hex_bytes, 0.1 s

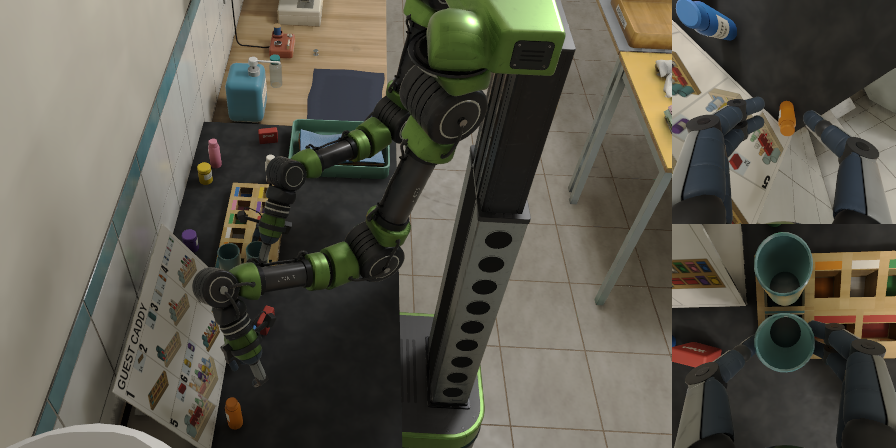R -168 1324 1092, -33 94 0, -2 -1 100, 48, tips 0 -33 145, 12 33 147, -12 33 146. L -160 1270 727, 0 100 1, 67 0 -74, 43, tips 0 30 146, 12 -29 147, -12 -30 147. Base. Camera 1416, 2 74 67, 100 -2 0

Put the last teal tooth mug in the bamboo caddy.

7F0801824800800800BBB800800800800800800800800800800800800800800800A9C800800800800800800800800800800800800
